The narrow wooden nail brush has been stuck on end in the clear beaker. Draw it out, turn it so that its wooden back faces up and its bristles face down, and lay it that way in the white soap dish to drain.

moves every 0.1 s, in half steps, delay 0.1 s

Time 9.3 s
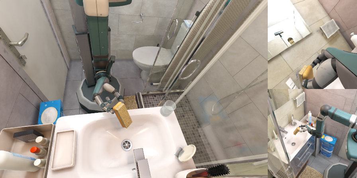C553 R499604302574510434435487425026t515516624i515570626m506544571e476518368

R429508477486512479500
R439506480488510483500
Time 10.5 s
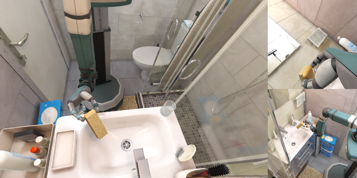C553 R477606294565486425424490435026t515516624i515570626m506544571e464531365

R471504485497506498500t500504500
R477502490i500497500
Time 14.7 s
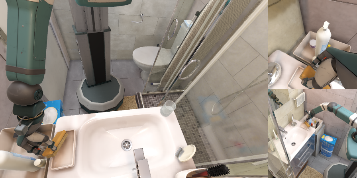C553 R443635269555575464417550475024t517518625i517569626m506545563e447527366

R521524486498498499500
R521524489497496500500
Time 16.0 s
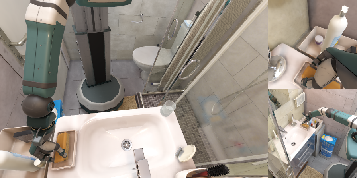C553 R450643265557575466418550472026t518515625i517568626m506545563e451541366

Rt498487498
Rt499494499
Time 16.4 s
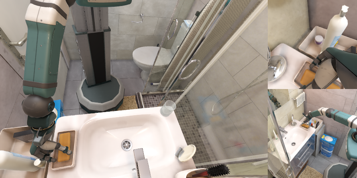C553 R450644265557575466418550472046t515496624i517569626m506545563e451541366

hold
hold
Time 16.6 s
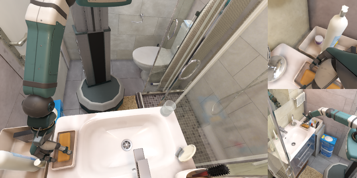C553 R450644265557575466418550472044t515498624i517569626m506545563e451540366

R500484500
R499466502t500501500
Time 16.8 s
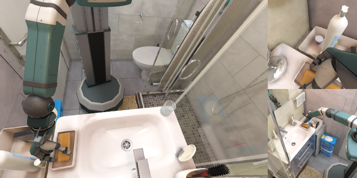C553 R450643265557575466418550472042t515499624i517569626m506545563e451540366

R503448510
R506438522
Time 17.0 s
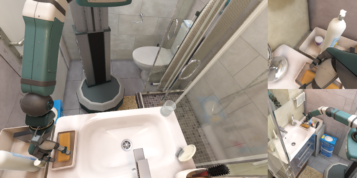C553 R450640265557575466418549472042t515500625i517569626m506545563e451536366

R508436545500498500500
R511442564
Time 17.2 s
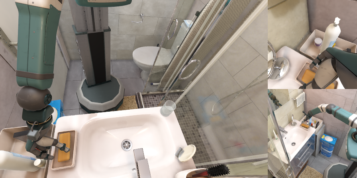C553 R451633267557575466418550472041t515500625i517569626m506545563e451526366

R514446572
R514452572
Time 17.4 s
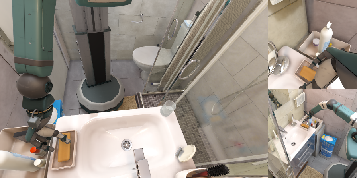C553 R452625276557575466418549471041t515500625i517569626m506545563e451508368

R513462564502498501500
R512470550
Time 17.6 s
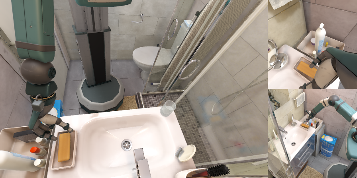C553 R453621282557575466418549471041t515500624i517569626m506545563e452503370

R507484526
hold
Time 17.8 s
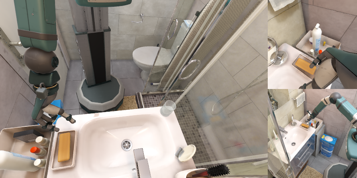C553 R454618288557575466418549470041t515500624i517569626m506545563e452496372

R503502500
hold
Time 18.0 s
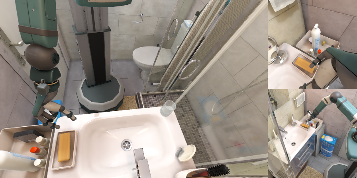C553 R454617289557575467418549470041t515500624i517569626m506545563e452495373

hold
R500500500500500500500
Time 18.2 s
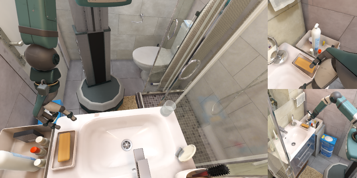C553 R454617289557575467418549470041t515500624i517569626m506545563e452496373

hold
hold
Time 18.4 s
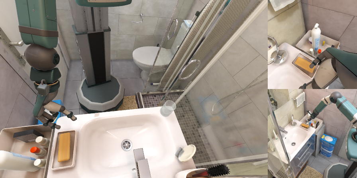C553 R454617289557575467418549470041t515500624i517569626m506545563e452496373

hold
hold
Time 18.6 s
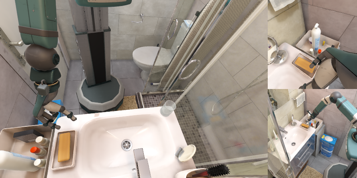C553 R454617289557575467418549470041t515500624i517569626m506545563e452496373

hold
hold
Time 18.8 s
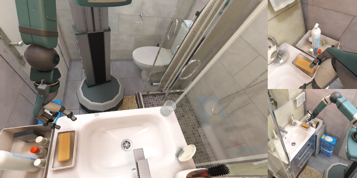C553 R454617289557575467418549470041t515500624i517569626m506545563e452496373

hold
hold
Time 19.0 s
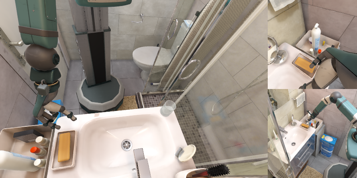C553 R454617289557575467418549470041t515500624i517569626m506545563e452496373

done
